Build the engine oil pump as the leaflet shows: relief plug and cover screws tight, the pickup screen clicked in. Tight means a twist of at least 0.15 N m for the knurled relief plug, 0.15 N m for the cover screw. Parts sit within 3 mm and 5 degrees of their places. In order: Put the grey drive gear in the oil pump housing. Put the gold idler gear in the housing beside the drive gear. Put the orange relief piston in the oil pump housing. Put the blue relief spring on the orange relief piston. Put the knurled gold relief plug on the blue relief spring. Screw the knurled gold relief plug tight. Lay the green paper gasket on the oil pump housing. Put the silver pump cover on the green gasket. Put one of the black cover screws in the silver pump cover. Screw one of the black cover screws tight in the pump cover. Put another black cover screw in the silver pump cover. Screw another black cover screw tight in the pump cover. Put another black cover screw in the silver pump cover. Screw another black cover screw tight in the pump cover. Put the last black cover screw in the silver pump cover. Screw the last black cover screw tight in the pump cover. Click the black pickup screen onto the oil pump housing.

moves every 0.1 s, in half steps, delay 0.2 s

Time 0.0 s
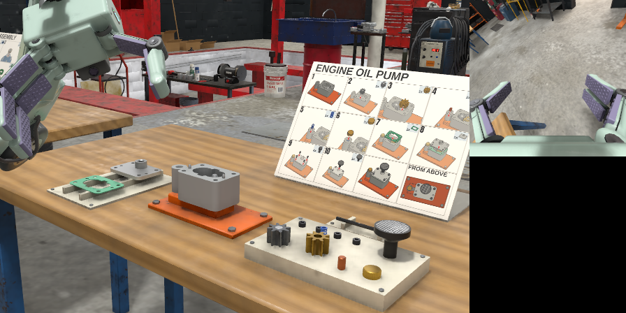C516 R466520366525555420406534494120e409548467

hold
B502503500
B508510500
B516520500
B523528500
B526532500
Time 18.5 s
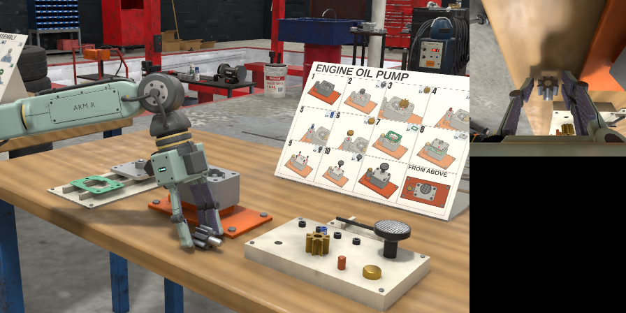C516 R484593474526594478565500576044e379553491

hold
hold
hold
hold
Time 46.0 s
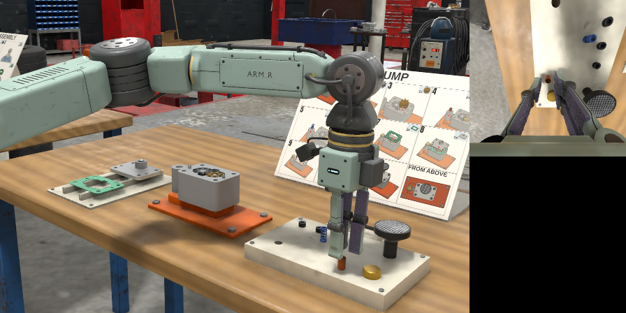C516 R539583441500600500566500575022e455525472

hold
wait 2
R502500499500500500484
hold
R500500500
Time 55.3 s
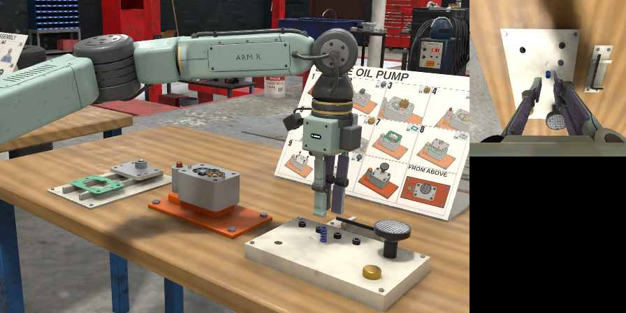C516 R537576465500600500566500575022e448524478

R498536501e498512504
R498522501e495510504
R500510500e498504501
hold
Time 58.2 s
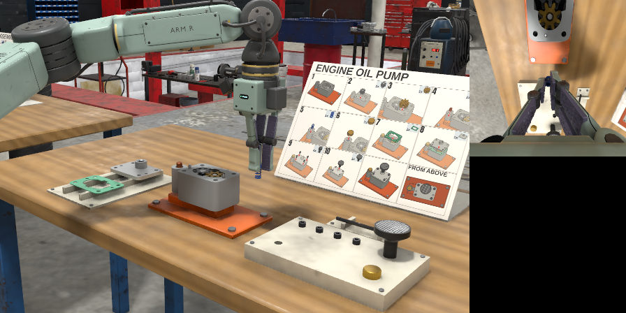C516 R505564494500600500566500575008e414517489

R408478583500500500500e426494504
R409482582e432498502
R412498579e439506501
R423516570e450514502
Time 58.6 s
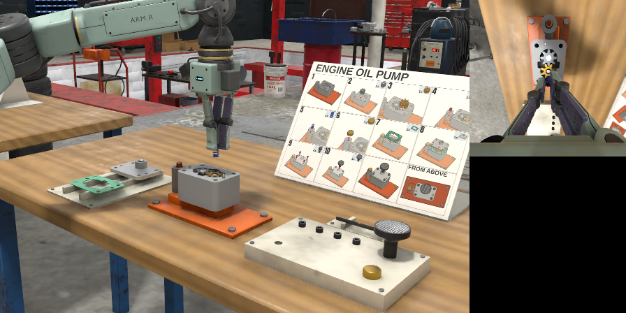C516 R486559511501600500566500575008e398516491

R451536545e466520502
R478546520e480524504
R495534504e491514502
R500514500e498504501
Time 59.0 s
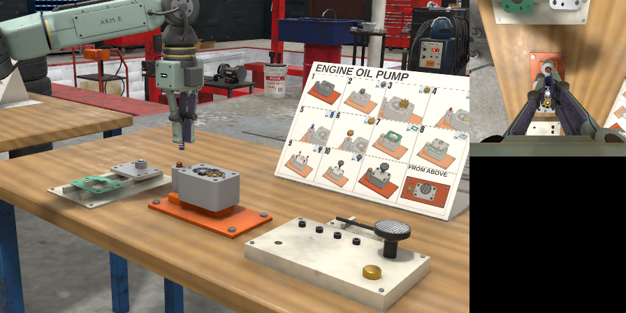C516 R472564523501600500566500575008e389521491

hold
hold
hold
hold
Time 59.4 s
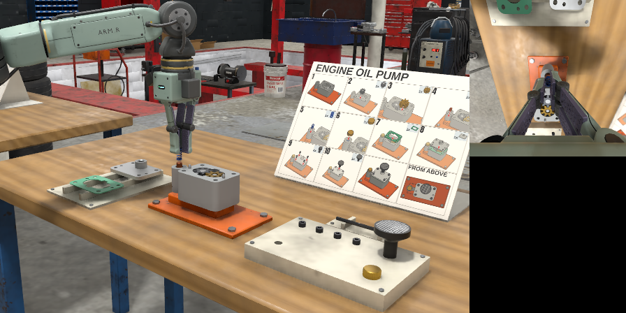C516 R472567524500600500566500575008e389521491

R500504500
R500508500
R500512500
R500512500
R500512500
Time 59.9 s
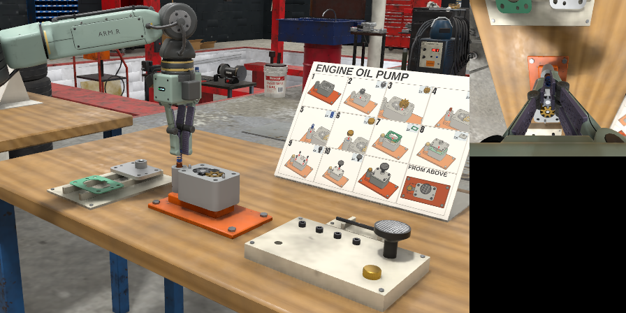C516 R472568523500600500566500575008e389522491

R500516500
R500520500
R500520500
R500518500
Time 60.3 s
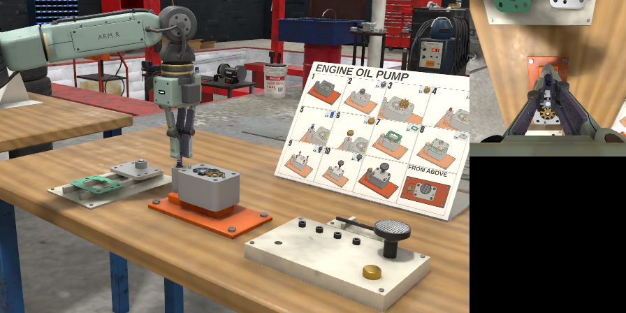C516 R472570523500600500566500575008e389523492

R500518500
R500518500
R500520500
R500520500
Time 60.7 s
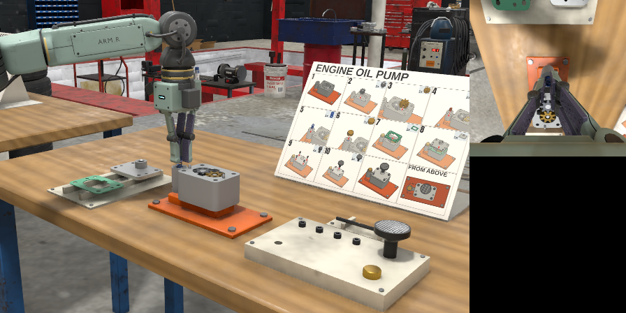C516 R472572523500600500566500575008e388524492

R500518500
R500514500
hold
hold
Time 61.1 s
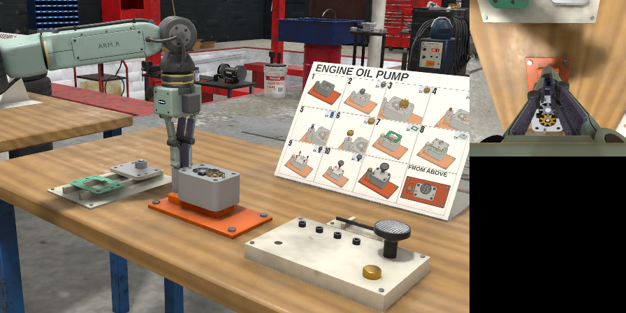C516 R472574523500600500566500575008e388526492

hold
R500504500500500500514
R500502500
R500500500
hold
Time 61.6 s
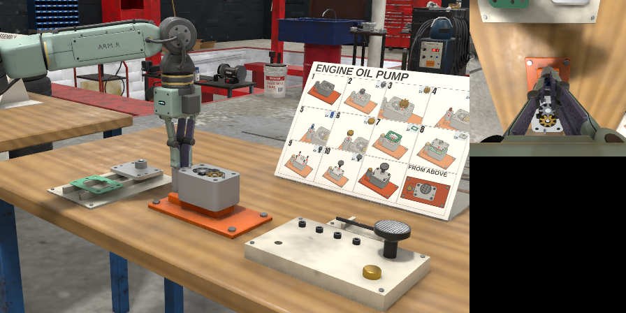C516 R472574523500600501566499575012e388526492

hold
hold
R500480500
R505458493498496501500e509472495
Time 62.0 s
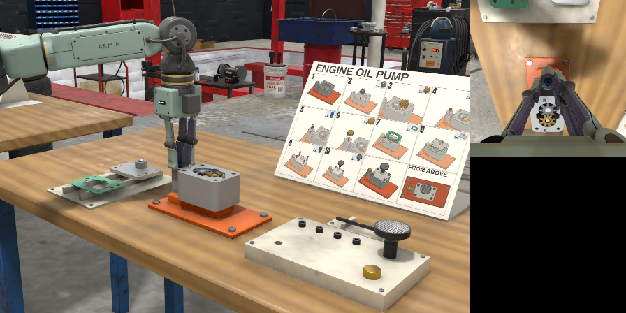C516 R472574523500600500566499575022e388526492

R527450470500482500500e522464495
R551458443500466500500e536468497
R571480422500454500500e547478498
R579498410498446501500e558486499
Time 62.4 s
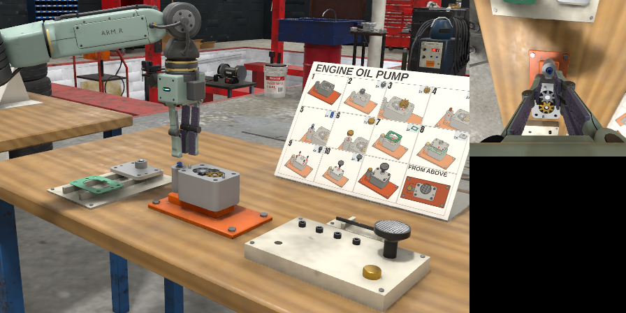C516 R477565517500600500556500583022e392520491

R580508409498444501500e562486496
R583508406500444500500e569482493
R584508406500444500500e572486490
R584508403500442500500e577488487
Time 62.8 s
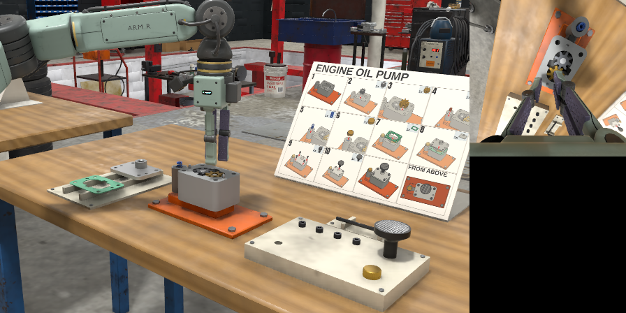C516 R495566498500600500520500598022e405516490

R582508405500442500500e580488481
R584508406500442500500e583488476
R580506409499444498500e583488471
R582506407499444498500e586490466
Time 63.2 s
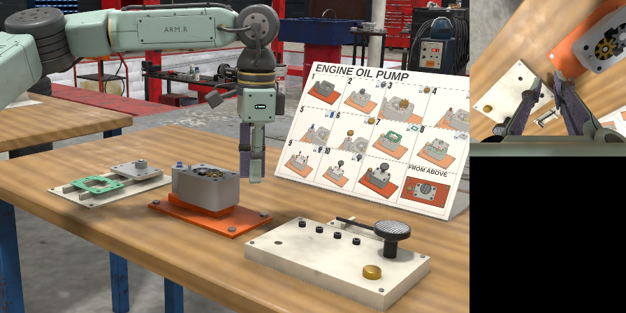C516 R512568478499600501478499598022e423513486

R580508409500444500500e586496460
R582508407500444500500e590496452
R582508407500444500500e588500446
R580506409500444497500e584500442
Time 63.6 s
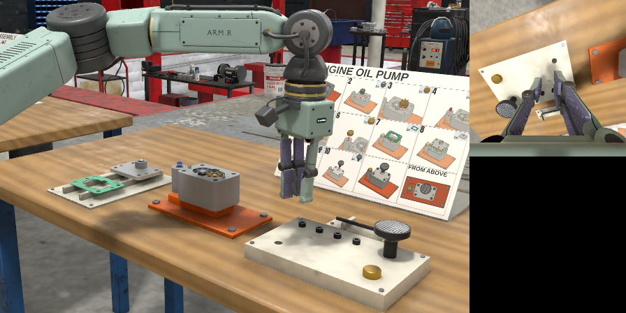C516 R530569458499600500440499580022e442512477

R577512411500446497500e582504439
R571520419502452499500e572510439
R550534444500466500500e548516458
R524542473499482498500
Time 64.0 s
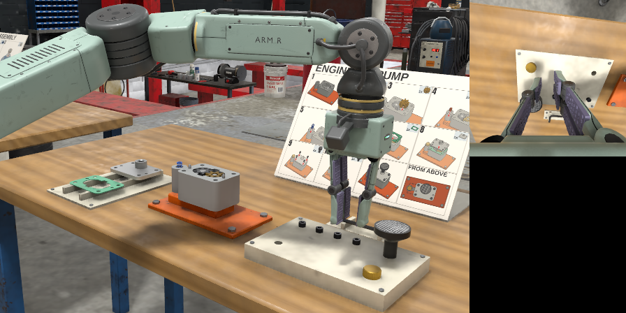C516 R547572439499600500414499551022e460513464

R508530494
hold
hold
R498500501
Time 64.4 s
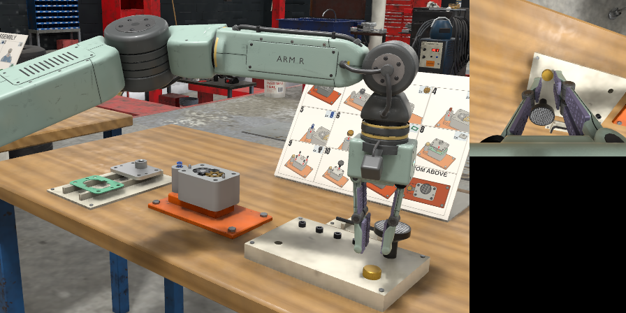C516 R550578435500600500410500544022e464516462

hold
hold
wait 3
R502516499500500500514
R502532499
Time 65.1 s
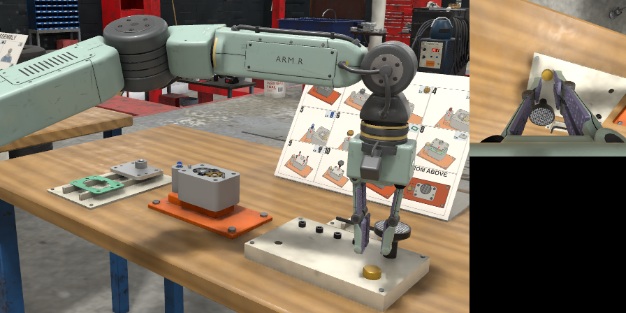C516 R550578435500600500410500544022e463516462

R502540499
R502536499
R499524498
R499512498
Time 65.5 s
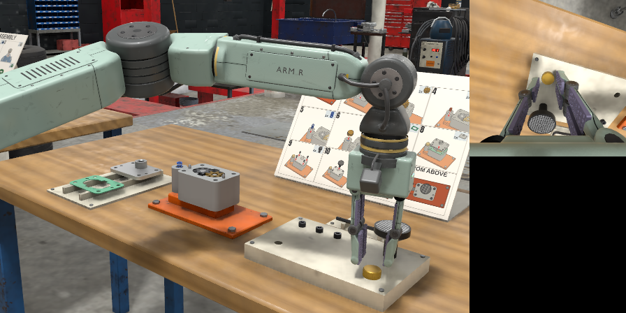C516 R550584435500600500410500544036e464520463

hold
hold
R501500502500500500479
hold
R500500500
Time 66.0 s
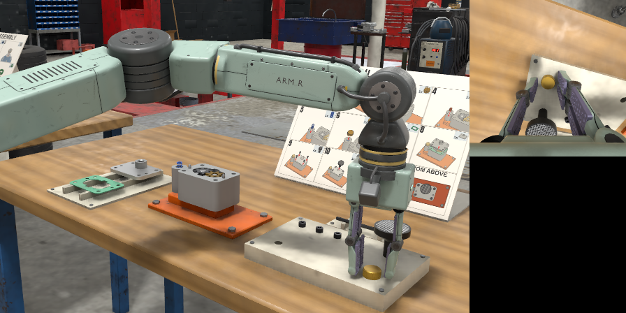C516 R550586435500600500410500544036e464520463

hold
hold
hold
hold
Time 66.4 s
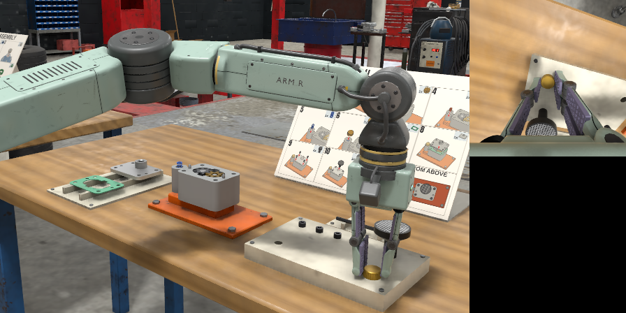C516 R550586435500600500410500544024e464520463

hold
hold
hold
R498478501
R495454507500496500500e493470498
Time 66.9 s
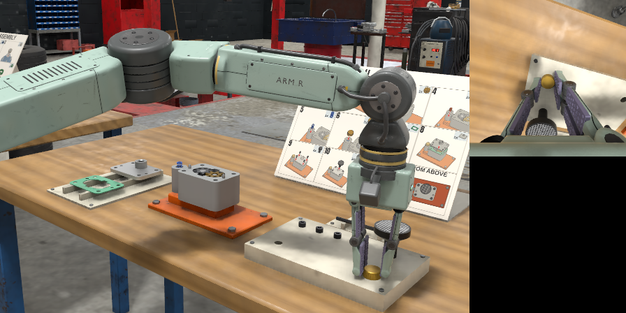C516 R550586435500600500410500544024e464520463

R476436527500482500500
R453432554501468502500
R434448577500454500500
R423472589498444501500e417490563
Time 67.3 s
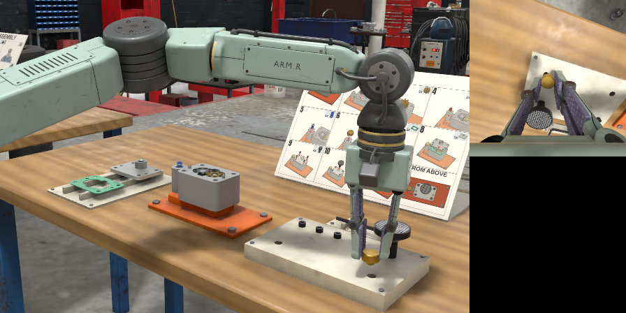C516 R547577439500600500407500536024e458513466

R416482597498440501500
R415482598500440503500e409504556
R415480595501440502500e410504548
R413482596500438503500e408498539
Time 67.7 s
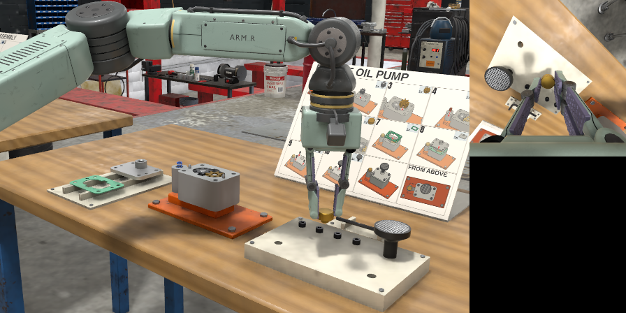C516 R530570458501600500400501498024e439511479

R418482595498440501500e412486528
R418482595501442502500e412488522
R418484595501442502500e415506523
R418484595498440501500e420512519
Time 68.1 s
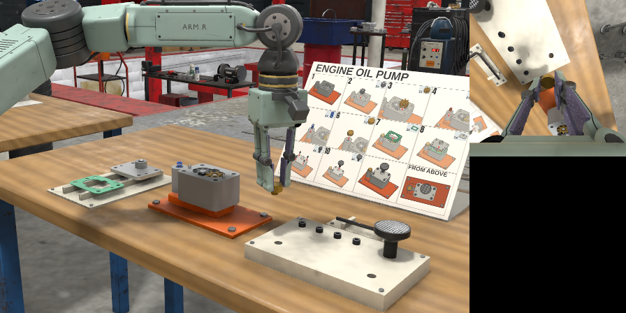C516 R512566478501600500411500454024e420509486

R418482595498440501500e424502511
R415480595501440502500e427488503
R415480595501442502500e433484497
R416484597501442502500e439488495
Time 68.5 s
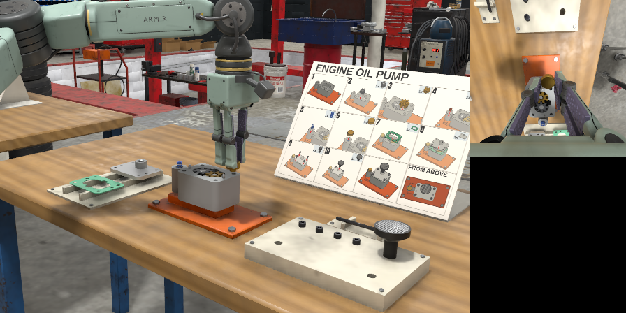C516 R494562498500600499439500421024e403510488

R421496593500444500500e448494496
R429510581500448500500e458502499
R452528555501466502500e473510501
R476542527501484502500e485516504
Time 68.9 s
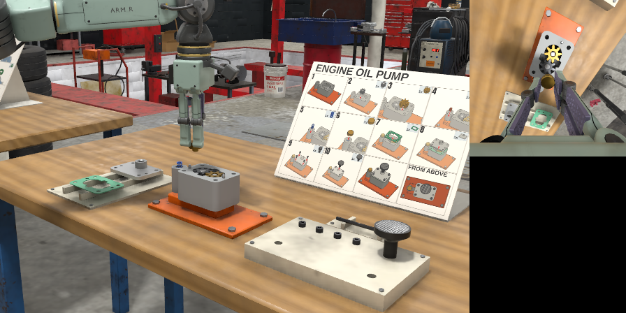C516 R477560518501600500477500403024e391509488

R494534508501494502500
R498516501
hold
hold
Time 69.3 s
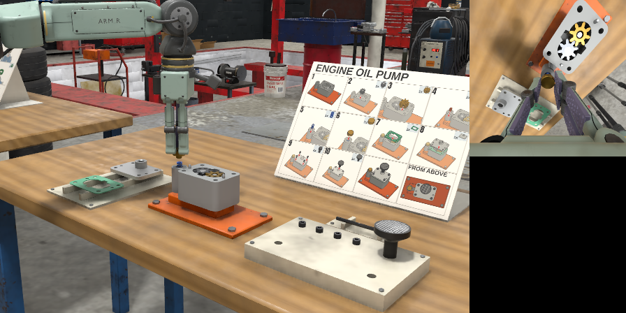C516 R472567524500600500490500401024e389511488

hold
R502502499
R503506500
R503508500
R500508500
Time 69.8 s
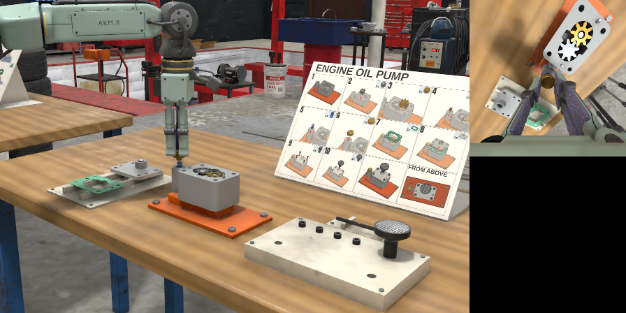C516 R472568524500600500490500401024e389512489

R499510498
R500510500
R500516500
R500518500
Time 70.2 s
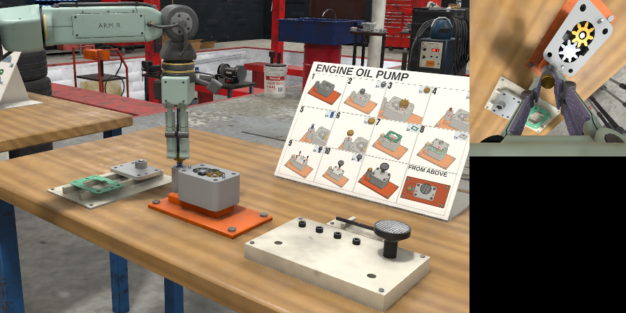C516 R472569524500600501490501401024e389512489

R499518498
R499516498
R499518498
R501516502
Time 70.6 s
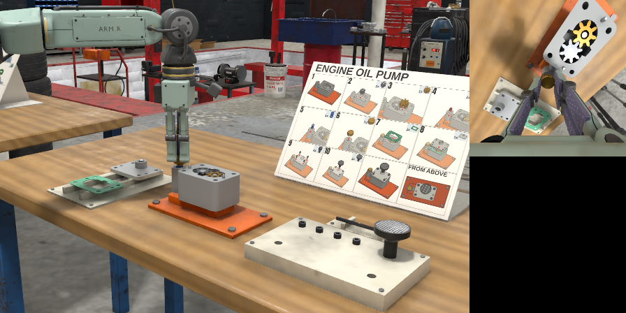C516 R472571524500600501490501401024e389513489

R501518502
R501502502500500500500
hold
hold
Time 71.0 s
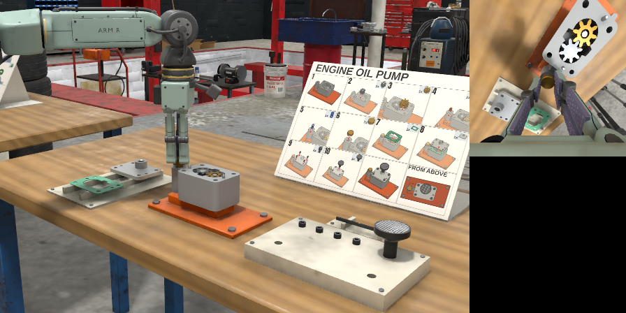C516 R472571524500600501490501401024e389514489

hold
hold
hold
R501502502499548498500
R501502502499596498500e499520506
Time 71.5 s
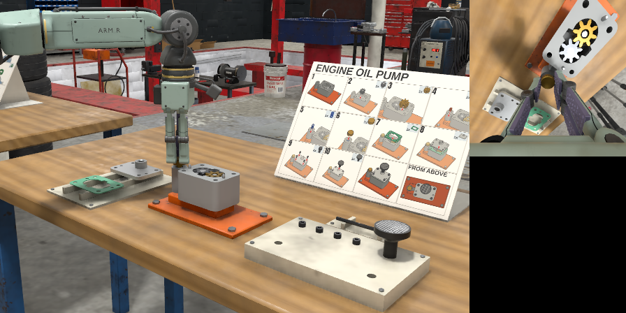C516 R472571524500600501490501401024e389514489

R501502502500618500500
R501502502500620500500e499520506
R501502502500618500500
R500504500500620500500e501516504
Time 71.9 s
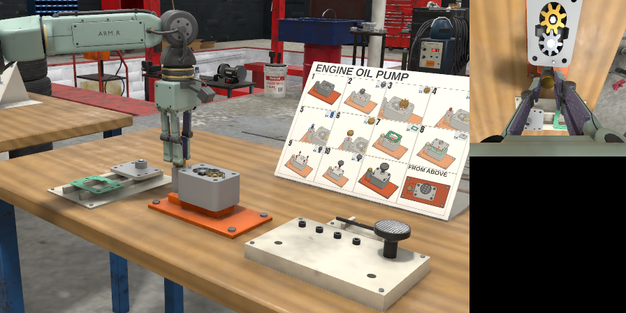C516 R472571524500600500424500435024e389518490

R501504502499620498500
R501504502500620500500e500516503
R501504502502618499500
R500504500500620497500e497514503
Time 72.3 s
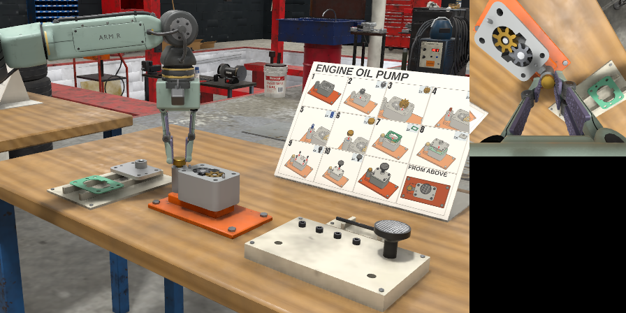C516 R472571524500600500401500515024e389521491

R500504500499620498500
R500504500499618498500e500514503
R500504500500618497500
R500504500500620497500e500512503
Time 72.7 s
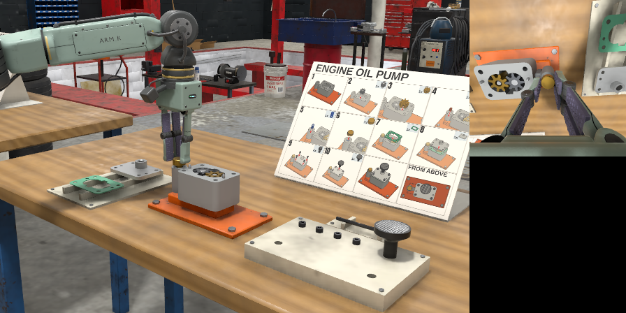C516 R472571524500600500447500585024e389524492

R500504500499620498500
R500504500500618500500e498512501
R500504500500620500500
R500504500499620498500e498512501
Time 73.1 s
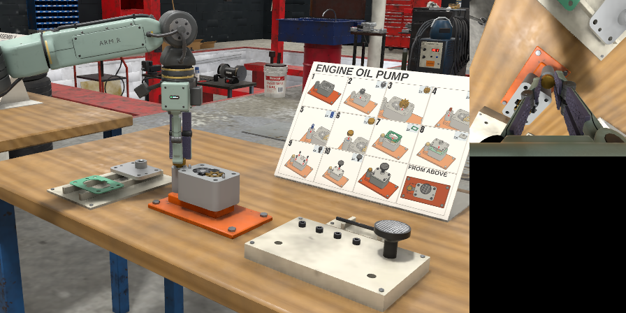C516 R472571524500600500529500596024e389527492

R500504500499616498500
R500504500500620500500e501510502
R500504500500618500500
R500504500499618498500e497506500
